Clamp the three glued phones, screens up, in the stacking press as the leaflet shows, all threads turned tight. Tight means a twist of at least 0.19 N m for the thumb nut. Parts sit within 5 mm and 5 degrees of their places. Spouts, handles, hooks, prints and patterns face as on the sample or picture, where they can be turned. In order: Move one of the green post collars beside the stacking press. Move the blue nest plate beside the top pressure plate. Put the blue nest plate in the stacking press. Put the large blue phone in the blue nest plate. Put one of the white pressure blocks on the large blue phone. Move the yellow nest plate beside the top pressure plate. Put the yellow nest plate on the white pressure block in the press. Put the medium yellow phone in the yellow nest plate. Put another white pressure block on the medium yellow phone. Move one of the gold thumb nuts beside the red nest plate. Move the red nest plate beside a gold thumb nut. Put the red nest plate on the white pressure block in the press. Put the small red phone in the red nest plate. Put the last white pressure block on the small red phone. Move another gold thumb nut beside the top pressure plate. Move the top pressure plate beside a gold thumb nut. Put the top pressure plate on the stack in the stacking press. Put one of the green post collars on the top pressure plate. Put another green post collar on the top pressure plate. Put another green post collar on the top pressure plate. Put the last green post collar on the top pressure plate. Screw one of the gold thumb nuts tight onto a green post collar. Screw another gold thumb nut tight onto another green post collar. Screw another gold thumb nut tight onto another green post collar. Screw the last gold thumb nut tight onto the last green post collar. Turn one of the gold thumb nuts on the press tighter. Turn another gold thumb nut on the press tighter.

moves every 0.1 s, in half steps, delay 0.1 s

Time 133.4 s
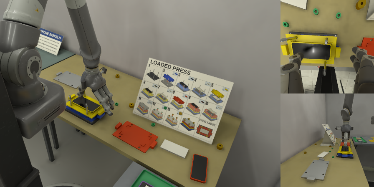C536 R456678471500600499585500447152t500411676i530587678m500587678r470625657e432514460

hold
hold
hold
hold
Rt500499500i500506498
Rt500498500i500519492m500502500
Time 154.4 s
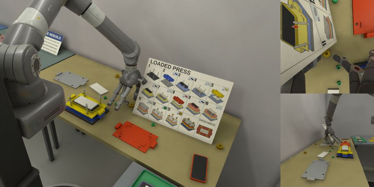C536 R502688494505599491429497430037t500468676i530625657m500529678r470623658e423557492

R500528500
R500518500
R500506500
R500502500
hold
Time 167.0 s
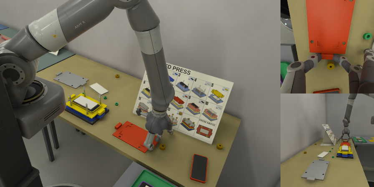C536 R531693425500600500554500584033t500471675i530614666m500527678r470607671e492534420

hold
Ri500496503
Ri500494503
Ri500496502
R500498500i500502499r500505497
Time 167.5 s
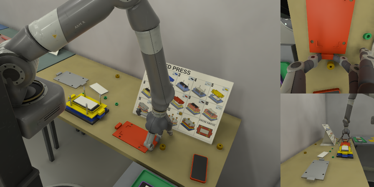C536 R531693425500600500554500584033t500471675i530603673m500528678r470603674e492534420

hold
hold
hold
R499488502
R496476502
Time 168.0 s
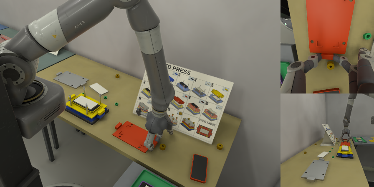C536 R531693425500600500554500584033t500471675i530606672m500528678r470607671e491533420

R493464503
R493456503
R503460500
R515474493500502500500
R533488481
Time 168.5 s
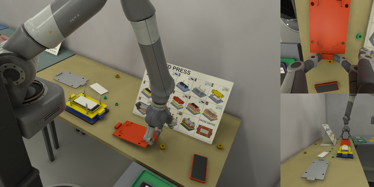C536 R530684425501600500554500584033t500471675i530606672m500528678r470608671e486527419

R549496471500504503500
R558500465500506503500
R563500461500506500500
R565498462500506500500
R565498462500506500500
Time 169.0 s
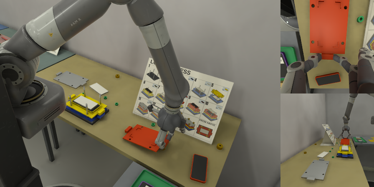C536 R545683416500600500558500581033t500471675i530606672m500528678r470608671e492532413

R561500465500506500500e522528486
R553500469e519526487
R536508479501502498500e517524490
R519516487
R510520492
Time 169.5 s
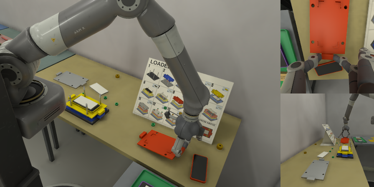C536 R559684409500600500561500579033t500471675i530606672m500528678r470608671e497539410

R505520496
R502520497
R503516500
R500510500
R500502500
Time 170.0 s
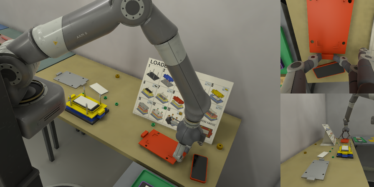C536 R560690408500600500561500579033t500471675i530606672m500528678r470608671e499543410

hold
hold
R500500500t500514496i500501499m500478493
Rt500505499m500492498
Rt500499500i500501500m500501500
Rt500498500m500502500
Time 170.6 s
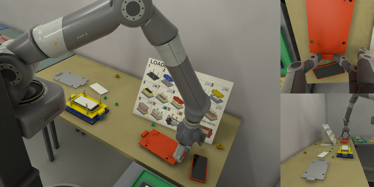C536 R560690407500600500561500579035t500470676i530603673m500529678r470608671e499543410

Rt500497500m500503500
Rt500496500m500503500
Rt500494500i500510493m500505500r500508494
Ri500514490r500507495
Ri500513491r500513490
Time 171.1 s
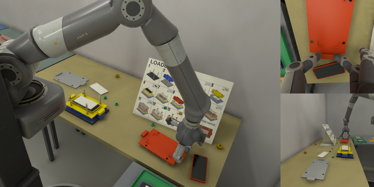C536 R560690407500600500561500579046t500465676i530611668m500534678r470610669e499543410

Ri500510492
Ri500506495r500506495
Rr500505495
Rr500505496
Ri500502498
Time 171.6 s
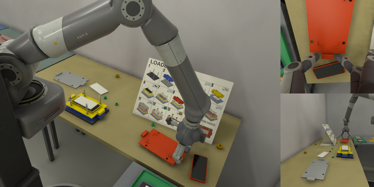C536 R560690407500600500561500579050t500463676i530623659m500536678r470621660e499543410

hold
R499492502
R495484504i500503497
R484480513
R474482521
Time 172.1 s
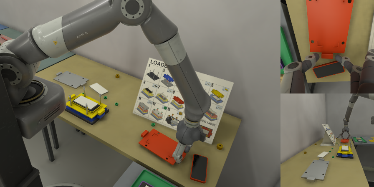C536 R560688408501600500561500579050t500462676i530622659m500536678r470625657e498541410

R474486521
R478490514
hold
hold
R500500500
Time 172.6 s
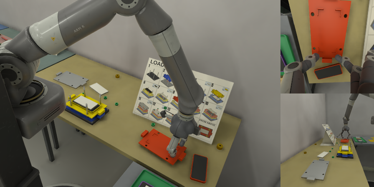C536 R554685412501600500561500579050t500462676i530622659m500536678r470625657e495536412

hold
hold
Rt500492503i500499501m500508502r500495504
Rt500474505i500488509m500524504r500485511
Rt500456503i500476516m500543502r500475517
Rt500454497i500476514m500543498r500472516
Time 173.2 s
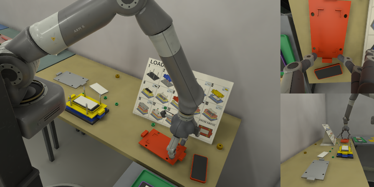C536 R554685412500600500561500579095t500441681i530611668m500559683r470611667e495536412

Rt500469495i500480510m500527496
Rt500484496m500515496r500489505
Rt500491497m500507498
hold
Rt500501499i500495501m500496500r500495501
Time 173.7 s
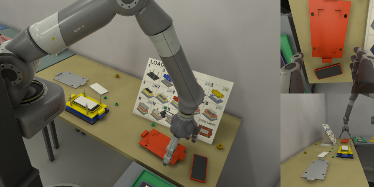C536 R554685412500600500561500579152t500408676i530592678m500590678r470591678e495536412

R499492502t500511499i500487500m500488500r500487500
R499484502t500512500i500488500m500488500r500488500
R494478505t500510499i500490499m500496499r500491499
R485480511t500505502i500499501m500498501r500499501
R474490521t500498500i500498500m500498500r500498500
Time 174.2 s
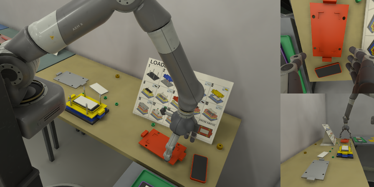C536 R553681413501600500561500579134t500421676i530577678m500579678r470577678e493533413

R463500528t500500499m500497500
R456502535t500502499
R453504536t500511502i500496501m500496501r500496501
R463510528t500502500i500500499m500500499r500501500
R477514518t500507502i500496501m500496501r500496501
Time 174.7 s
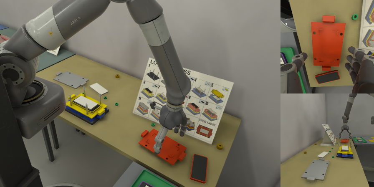C536 R542682422501600500561500579125t500425677i530574679m500574679r470574679e489529418

R489518509t500497498i500502499m500502499r500502499
R495516504t500497499i500502500
R497510500
R500504500m500501500
hold
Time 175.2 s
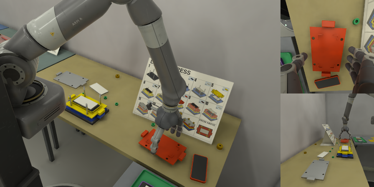C536 R540685423500600500561500579129t500423676i530575678m500576678r470576678e490531419

hold
R498506499
R498516499
R498526499
R500530500502498501500
R500526500
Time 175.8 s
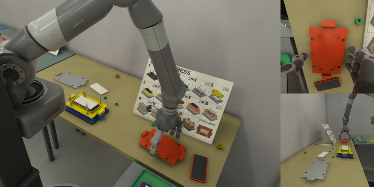C536 R540689423500600500561500579130t500423676i530576678m500576678r470576678e493534419

R500518500500500500500
R500508500
hold
R498500499
hold
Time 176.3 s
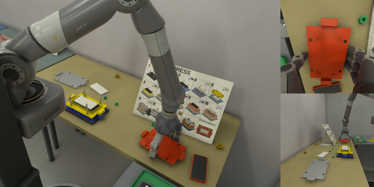C536 R540693423500600500561500579130t500423676i530576678m500576678r470576678e494536419

Rt500505500i500496500m500496500r500495500
Rt500512500i500489500m500488500r500488500
Ri500489500m500488500r500488500
Rt500508500i500490500m500495500r500495500
Rt500501501i500499501r500498501
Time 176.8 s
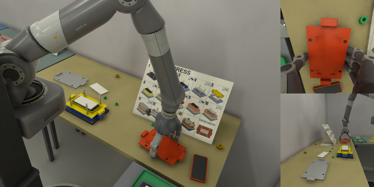C536 R540693423500600500561500579115t500429676i530567678m500567678r470567678e494536419

Rt500515502i500494501m500493501r500492501
Rt500528501i500487501m500486501r500485501
Rt500532500i500485501m500484501r500484501
Rt500534498i500481500m500481500r500480500
Rm500480500
Rr500479500
Rt500534499
hold
R500498500
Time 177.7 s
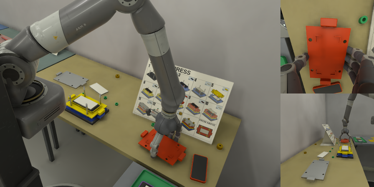C536 R540693423500600500561500579113t500430676i530566678m500566678r470566678e494536419

R499492502
R496480502
R484464509
R470452518
R449454531500498500500
R433464541
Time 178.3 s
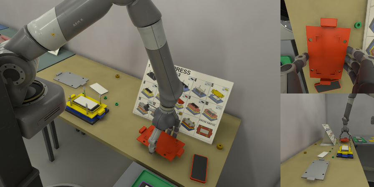C536 R535685426500600500561500580113t500429676i530566678m500566678r470566678e487527421

R425470545499496502500
R423474544
R422474546500498500500
R422474546502498501500
R422474546
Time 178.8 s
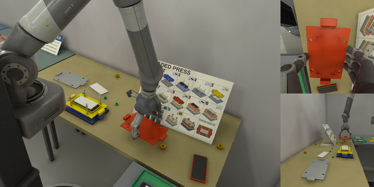C536 R515677438501600500559499581113t500429676i530566678m500566678r470566678e473517428

R423476544499496502500
R422476546
R422474546
R423474544502498501500
R425474545502496501500
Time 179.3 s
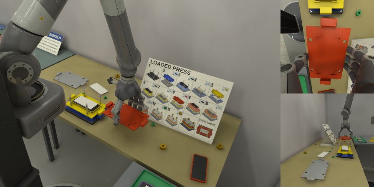C536 R493670451500600500557500582113t500429676i530566678m500566678r470566678e457509434

R425474545
R424474547499498502500
R422476546499496502500
R423476544
R424476542
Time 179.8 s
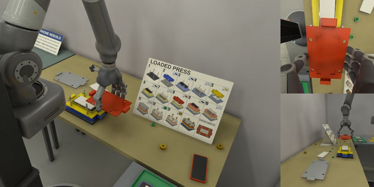C536 R472663463500600500554500584113t500429676i530566678m500566678r470566678e440503438

R429480543502498501500m500482501r500481501
R440496534
R456510525500498500500
R477518516
R491516506
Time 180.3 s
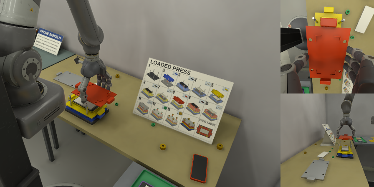C536 R456662472501600500553500585113t500429676i530566678m500566678r470566678e432503442

R499510502
hold
R500500500
hold
hold
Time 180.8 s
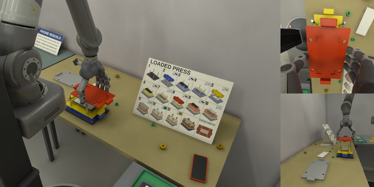C536 R455665473500600500553500585113t500429676i530566678m500566678r470566678e433504443

hold
R494500505
R486500510
R474502516499498502500
R465504522
R461506524
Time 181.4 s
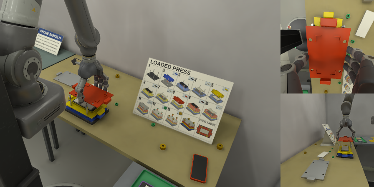C536 R452665475500600500553500585113t500429676i530566678m500566678r470566678e432504444

R464506524
R474514516
R487520508
R495518504499500502500
R500514500
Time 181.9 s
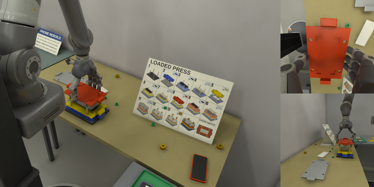C536 R444669480500600499552501585113t500429676i530566678m500566678r470566678e428507450

R500510500
R500506500
R500502500
R501500498
hold
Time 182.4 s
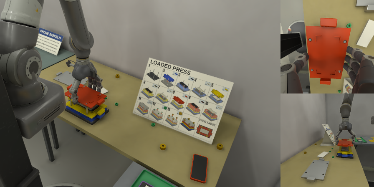C536 R444671480499600499552501585113t500429676i530566678m500566678r470566678e430509453

hold
hold
R498504499
R498510499
R500514500
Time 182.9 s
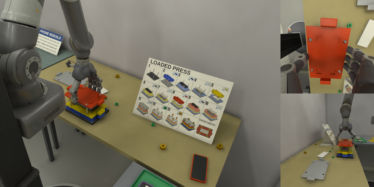C536 R444673480499600499552501585113t500429676i530566678m500566678r470566678e430510454

R500512500
R500510500
R500508500
R500508500
R500506500
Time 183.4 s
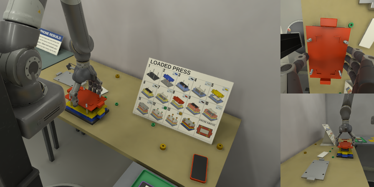C536 R444676480499600499552501585113t500429676i530566678m500566678r470566678e432512457

hold
hold
hold
R500504500
R500510500
R500516500
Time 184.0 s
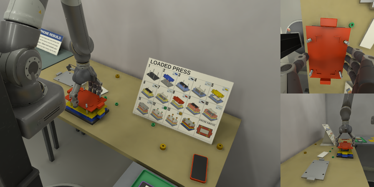C536 R444678480499600499552501585113t500429676i530566678m500566678r470566678e433513458

R500520500
R501516498
R500508500
R500504500
hold
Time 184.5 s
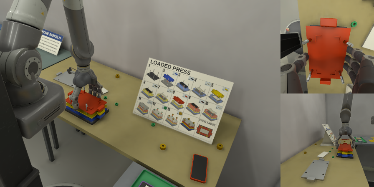C536 R444682480499600499552501585113t500429676i530566678m500566678r470566678e435516461

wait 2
Rt500526501i500487501m500486501r500486501
Rt500509501i500496500m500495500r500495500
Rt500499500i500501500m500501500r500501500
Rt500498500i500502500m500502500r500502500
Rt500497500i500503500m500503500r500503500
Rt500497500i500504500m500504500r500504500
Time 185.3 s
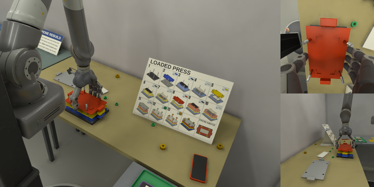C536 R444682480499600499552501585118t500427676i530568678m500568678r470568678e435516461

Rt500494500i500507500m500507500r500507500
Rt500497500i500505500r500505500
Rm500503500
Rt500501500r500501500
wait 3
R500490500
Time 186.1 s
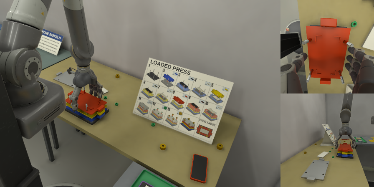C536 R444681480499600499552501585128t500423676i530574678m500574678r470574678e435516461

R500478500
R501456498
R502438497
R508428496
R512432494498500499500
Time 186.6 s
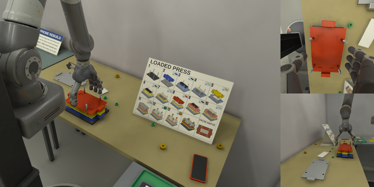C536 R445670480499600499552501585128t500423676i530574678m500574678r470574678e429506450

R518452491
R526478487
R541500480500502500500
R555514473500502500500
R570528463500502500500
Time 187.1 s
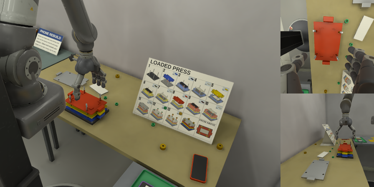C536 R453662476500600499553501585128t500423676i530574678m500574678r470574678e432503443

R579540457
R578552454
R572558455
R559554458498498499500
R546544466
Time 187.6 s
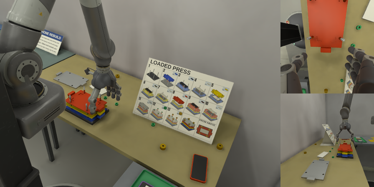C536 R473675464499600499553501584128t500423676i530574678m500574678r470574678e453513446

R529530476
R516520484
R507508493
hold
hold
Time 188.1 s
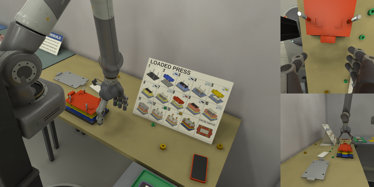C536 R478682459499600498553502585128t500423676i530574678m500574678r470574678e460516446

R500500500
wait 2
Rt500499500i500501500m500501500r500503500
Rt500495501i500505501m500505501r500515497
Rt500493502i500511501m500511501r500534490
Rt500488501i500513500m500510501r500536487
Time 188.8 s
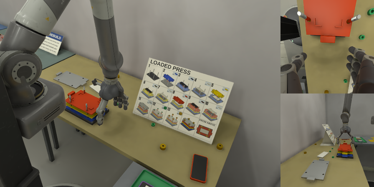C536 R478682459500600498553502585135t500420676i530578679m500578679r470584677e460516446

Rt500492500i500510499m500510499r500533482
Rt500493499
Rt500496499r500510492
hold
hold
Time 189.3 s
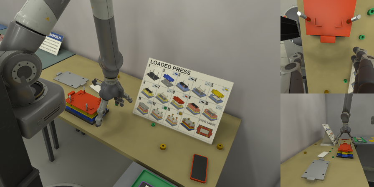C536 R478682459500600498553501585152t500408676i530590678m500590678r470624658e460516446

R500490500t500505500i500495500m500495500r500501499
R505480496500498500500t500505500
R521470488i500495500m500495500
R539468476500498500500t500503499i500496500m500495500
R562480463502496501500t500504500i500496500
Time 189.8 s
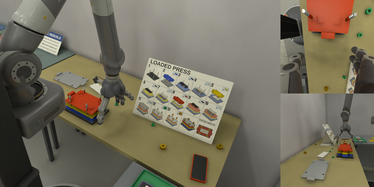C536 R483676456500600499552501586146t500413676i530583678m500583678r470625657e458512441

R580494451502494501500e541504458
R589502445500494500500t500506502i500495501m500495501r500498502e546512462
R591504446500494500500t500501500i500500499m500500499r500501500
R592506445500494500500t500505501i500496501m500496501r500498502
R592506445501492498500t500499499i500502500m500502500r500501500
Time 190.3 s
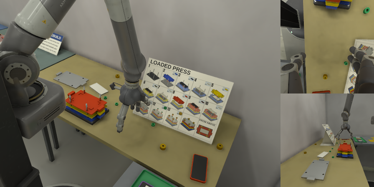C536 R507676442499600500546501589137t500418677i530579678m500579678r470624657e471516428

R592506445501492498500i500502500m500502500
R590504444501494498500
R590506444501494498500
R592506445501494498500
R591504446500494500500
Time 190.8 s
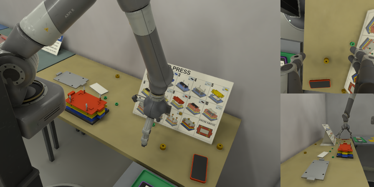C536 R532677427500600501540500592140t500417676i530580679m500580678r470624658e484523415

R591504446500494500500
R592506445500494497500
R592506445500494497500
R591506446501494498500
R589506445501494498500
